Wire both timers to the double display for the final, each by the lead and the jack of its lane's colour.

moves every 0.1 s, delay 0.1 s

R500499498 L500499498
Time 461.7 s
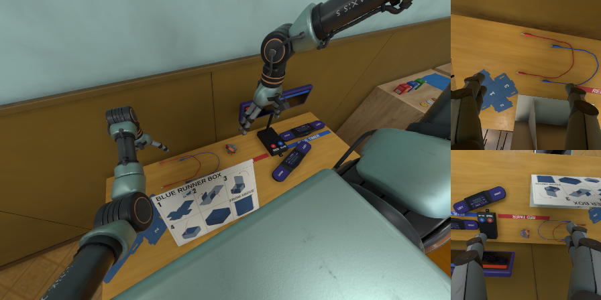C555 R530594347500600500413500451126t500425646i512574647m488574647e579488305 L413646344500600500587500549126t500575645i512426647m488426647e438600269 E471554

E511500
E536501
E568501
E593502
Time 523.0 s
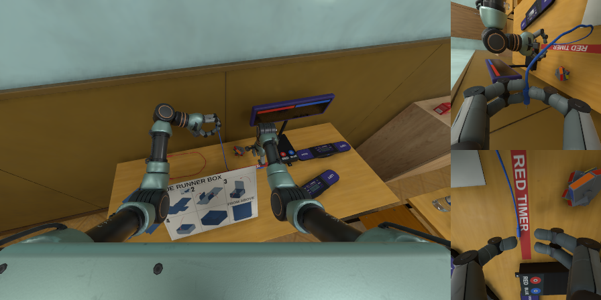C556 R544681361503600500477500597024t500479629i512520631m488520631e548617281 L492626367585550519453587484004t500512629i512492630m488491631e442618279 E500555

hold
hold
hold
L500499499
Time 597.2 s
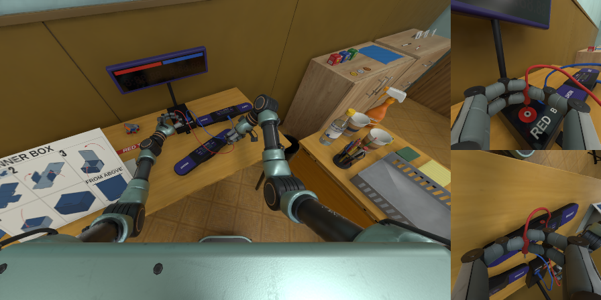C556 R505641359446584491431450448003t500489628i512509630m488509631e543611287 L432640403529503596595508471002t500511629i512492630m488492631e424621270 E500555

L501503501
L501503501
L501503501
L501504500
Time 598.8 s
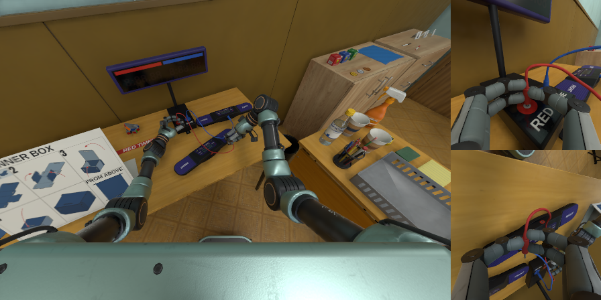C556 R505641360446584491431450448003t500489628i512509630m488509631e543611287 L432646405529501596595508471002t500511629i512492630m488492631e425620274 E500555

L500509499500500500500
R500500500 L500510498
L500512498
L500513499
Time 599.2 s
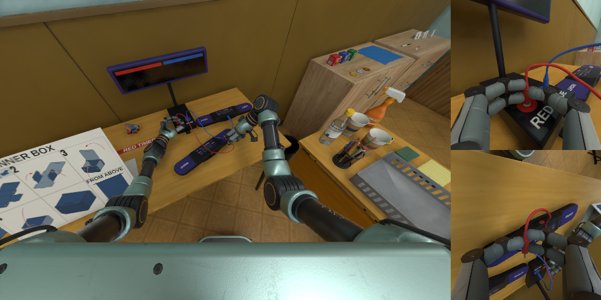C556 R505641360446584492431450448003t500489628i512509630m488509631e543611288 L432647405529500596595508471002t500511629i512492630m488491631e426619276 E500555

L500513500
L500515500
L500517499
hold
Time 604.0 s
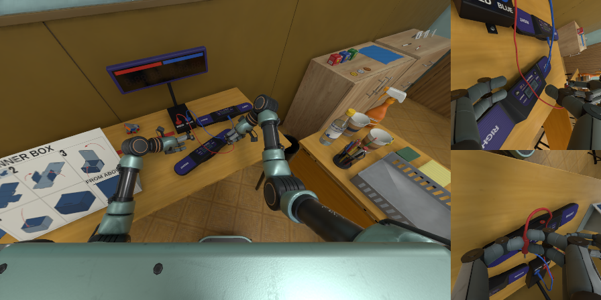C556 R505641360446584492431450448003t500489628i512509630m488509631e543611287 L456641358558560555571430500059t500539637i512463638m488462638e418627249 E500555

R505499501500502500500 L505498504501502500500 B497496509
R507499501500502500500 L506498505501502500500 B497495511
R508499502500503500500 L507499506500502500500 B497494512
R508499503500503500500 L508499508500503500500 B496493514
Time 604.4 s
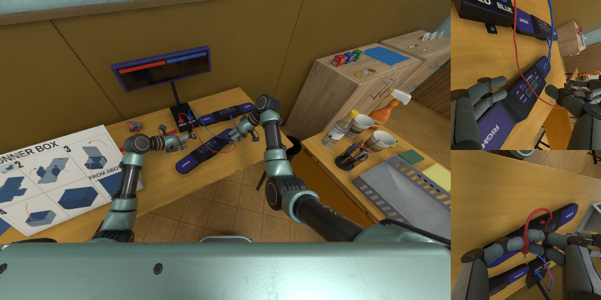C556 R507641361446584493429450450003t500489628i512509630m488509631e545611288 L458641361560559553571430497059t500539637i512463638m488462638e420627253 E500555

R510499503500503500500 L510499510500503500500 B495492517
R511499502501503500500 L511499509500504500500 B495492518
R511499502501504500500 L512499509500504500500 B495491520
R512499503500505500500 L512499511500504501500 B494491521
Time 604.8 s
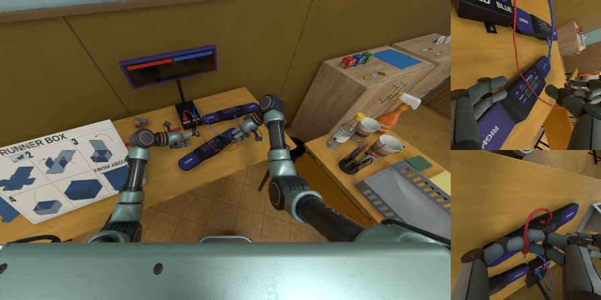C556 R511641362446584496427450453003t500489628i512509630m488509631e548612287 L462641365563559550571430494059t500539637i512463638m488462638e425626259 E500555

R513499503500505500500 L513499512500504501500 B493490523
R513499503500504500500 L514498511500505500500 B493489523
R514499502500504500500 L514498511500505500500 B494489524
R515499503500505500500 L514499512500505500500 B494489524
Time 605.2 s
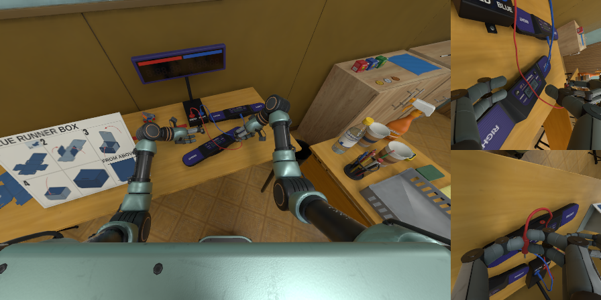C556 R517641364446584500424450458003t500489628i512509630m488509631e552612287 L467641370566560545571430489059t500539637i512463638m488462638e430624266 E500555

R514500503500505501500 L515499512500505500500 B493489525
R513499503500505500500 L515499511500504500500 B493489525
R514498501500505500500 L516498510501504500500 B493489525
R514498501500505500500 L515499510501505500500 B493489524
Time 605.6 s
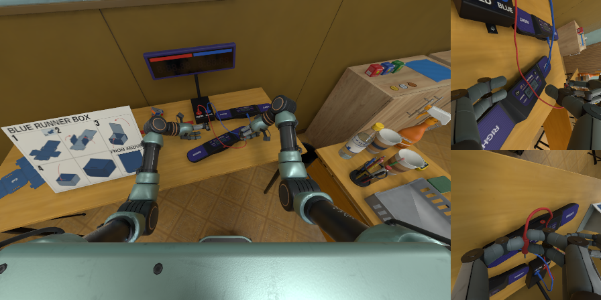C556 R522641365445584504421450464003t500489628i512509630m488509631e556613286 L474641375569560541570430484059t500539637i512463638m488462638e435621273 E500555

R513499501500504500500 L515499509500505500500 B494489523
R512499501500504500500 L514498509500504500500 B494490522
R512500501500504500500 L513499509500504500500 B494491521
R511500500500504500500 L512499507500504500500 B495492519
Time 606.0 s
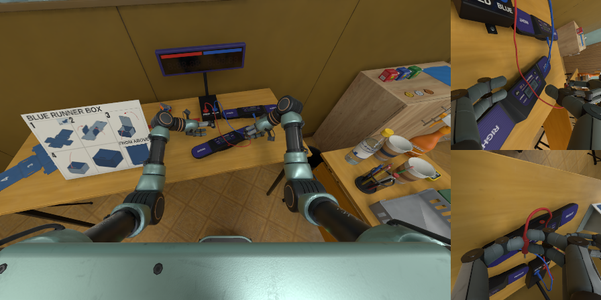C556 R527641366446584507419450469003t500489628i512509630m488509631e559614285 L480641379572559536568430480059t500539637i512463638m488462638e438618279 E500555

R510499500501504500500 L511498506500503500500 B495492518
R509498500501503500500 L511499505500503500500 B495492516
R508499500500503500500 L510499505 B496493514
R507498499500503500500 L508498504500502500500 B497494512
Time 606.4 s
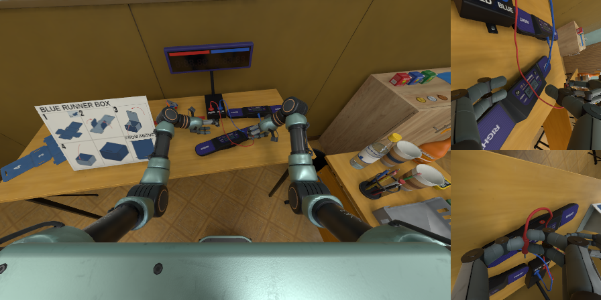C556 R531641367446584510418450473003t500489628i512509630m488509631e562615285 L484641382573559533567430477059t500539637i512463638m488462638e441615283 E500555

R505499500 L506499503500502500500 B497496510
R503499500500501500500 L504499502 B498497508
R502499499 L503499500501501500500 B499498506
hold
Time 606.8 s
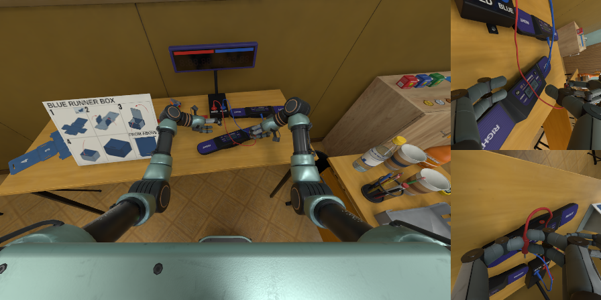C556 R533641367446584511417450475003t500489628i512509630m488509631e564615284 L486641383574559531567430475059t500539637i512463638m488462638e442614285 E500555

hold
hold
hold
R501505494499498500500
R502512488498496500500
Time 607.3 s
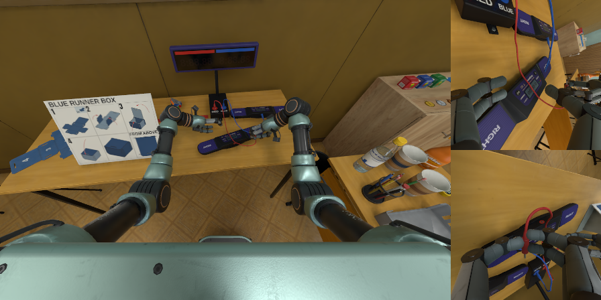C556 R534642366446584510417450474003t500489628i512509630m488509631e564615284 L487641383574559531567430475059t500539637i512463638m488462638e442614285 E500555

R500518484497494499500
R496521482496492499500
R487521483495491499500
R480519484495491499500
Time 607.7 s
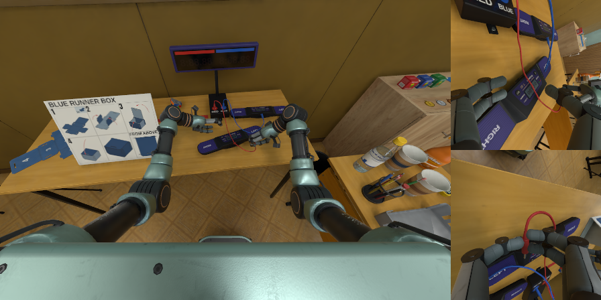C556 R532651360447585500420449469003t500489628i512509630m488509631e562617282 L487641383574559531567430475059t500539637i512463638m488462638e442614285 E500555

R475513487496491499500
R473508490496491499500
R474503492496492499500
R477501494497494499500
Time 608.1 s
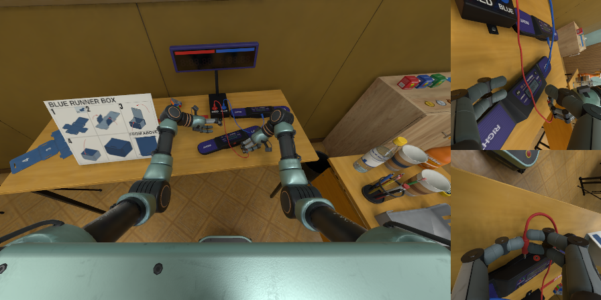C556 R521655355448585488423448462003t500489628i512509630m488509631e554616283 L487641383574559531567430475059t500539637i512463638m488462638e442614285 E500555

R481500495497495499500
R485499495498496499500
R491499497499497500500
hold
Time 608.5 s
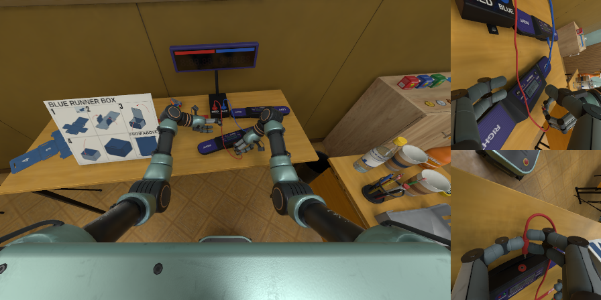C556 R515656353450585482425448459003t500489628i512509630m488509631e549614284 L487641383574559531567430475059t500539637i512463638m488462638e443614285 E500555

R500499499
hold
L501500499
L502506499
L504512499501501500500
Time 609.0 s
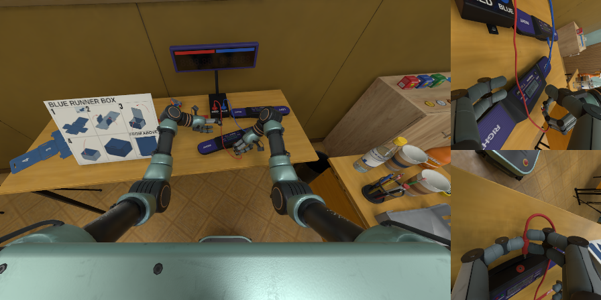C556 R515656353450585482426447459003t500489628i512509630m488509631e549614285 L487641383574559531567430475059t500539637i512463638m488462638e443614285 E500555

L504516500
L505516501
L508513501
L512510503
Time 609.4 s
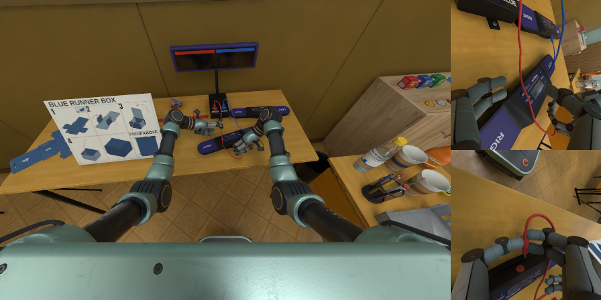C556 R515656353450585482426447459003t500489628i512509630m488509631e549614284 L489648384575559531566430473059t500539637i512463638m488462638e444613285 E500555

L518505505
L523502507
R500500502 L525500508
R500501504 L525499508
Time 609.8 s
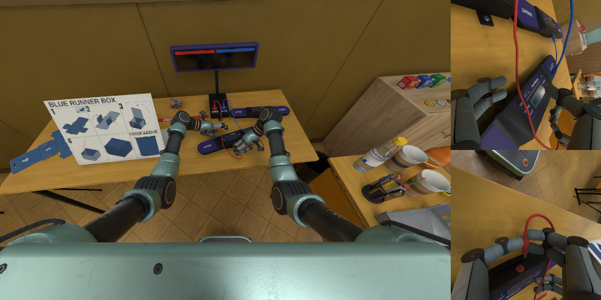C556 R515656353450585482426447459003t500489628i512509630m488509631e549614285 L497651386575559531566430473059t500539637i512463638m488462638e449610289 E500555

R500501505 L524499507
R500501505 L521500505
R500501505 L517500502
R500501504499500499500 L513499500
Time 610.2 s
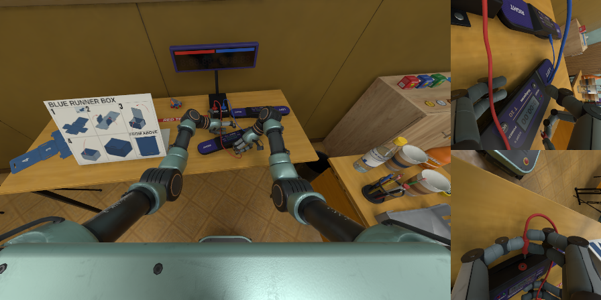C556 R515657356450585482426447459003t500489628i512509630m488509631e549612287 L506651389574559531566430473059t500539637i512463638m488462638e453605293 E500555

R500500502 L506499499
R500499500500500500500 L502499499
hold
hold
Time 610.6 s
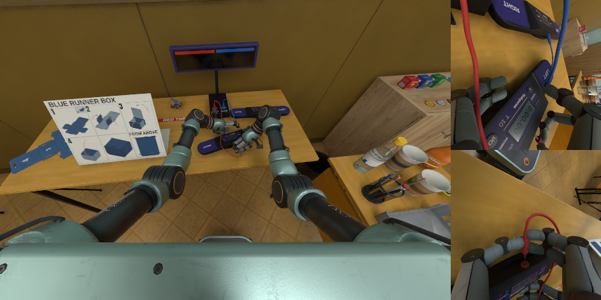C556 R515657357450585481425447459003t500489628i512509630m488509631e549611288 L509651390574559531567430474059t500539637i512463638m488462638e454605293 E500555

hold
hold
R499499499 L499499499
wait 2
L499499498
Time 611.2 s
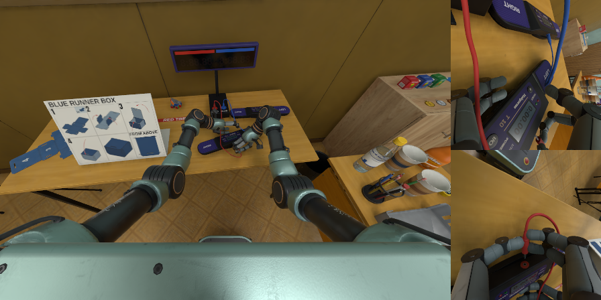C556 R515657357450585481425447459003t500489628i512509630m488509631e549611288 L508651390574559531567430473059t500539637i512463638m488462638e454605293 E500555

hold
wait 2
R499499500t500515490i500487493m500486492
R499499502500499500500t500516489i500487492m500485491
R498499503i500486492
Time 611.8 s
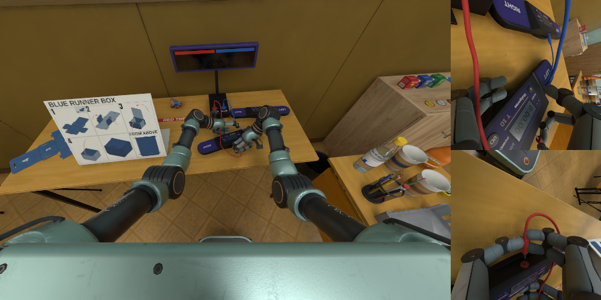C556 R514657358450585481426447459003t500489629i512508630m488509630e549610289 L508651390574559531567430473059t500539637i512463638m488462638e454605293 E500555

R498499504t500517489m500485491
R498499504
R498498504
R498499503
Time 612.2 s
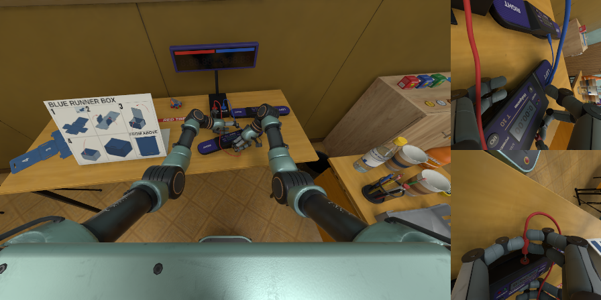C556 R514657360450585481426447459002t500489629i512508630m488509631e549608291 L508651390574559531567430473059t500539637i512463638m488462638e454605293 E500555

R498499503
R498499503
R498498503
R498498504
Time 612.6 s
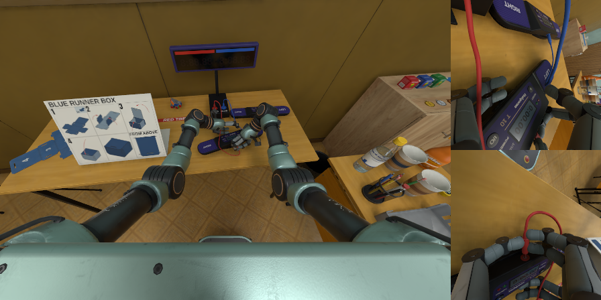C556 R513657361450585481426447459002t500489629i512508630m488509631e549607293 L508651390574559531567430473059t500539637i512463638m488462638e454605293 E500555

R498499504
R498499503
hold
R499498500
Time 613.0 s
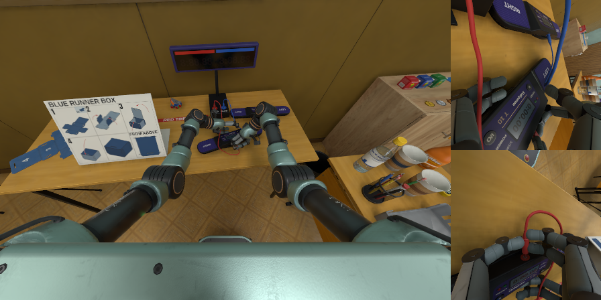C556 R512657362450585481426447459002t500489629i512508630m488509631e548605294 L508651390574559531567430473060t500539637i512463638m488461638e454605293 E500555

hold
Lm500502500
R499498501
R498498503 L501499496
R498497504500499500500 L502499495
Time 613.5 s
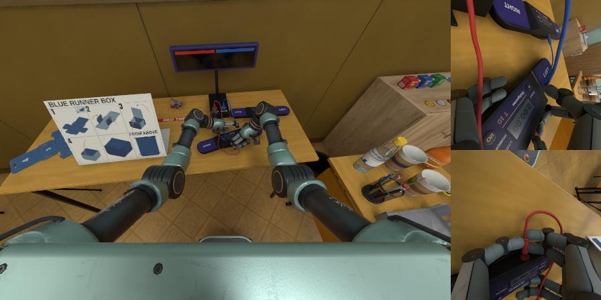C556 R512657363450585481426447459002t500489629i512508630m488509631e548605295 L508651390574559531567431473060t500539637i512463638m488461638e454605293 E500555

R497497505 L502499494m500503499
R497497505500500499500 L502500494499500499500m500504499
R497497506 L503500493m500505499
R497496507500500500500 L503501492m500507499
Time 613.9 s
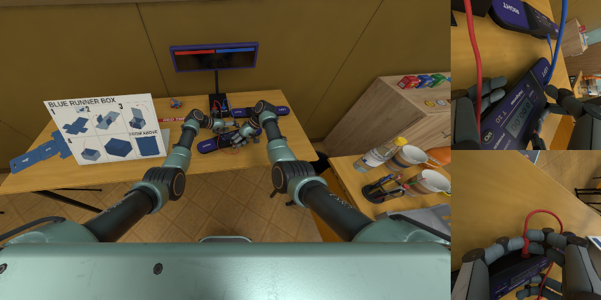C556 R511657364451585479426447459002t500489629i512508630m488509631e548602297 L508651389574559532566431472061t500539637i512463638m488458638e454606292 E500555

R496496508500500500500 L503501492m500509499
R496496509 L504502491m500512499
R495496509 L504503490m500515498
R496495508500500500500 L504503490m500516498
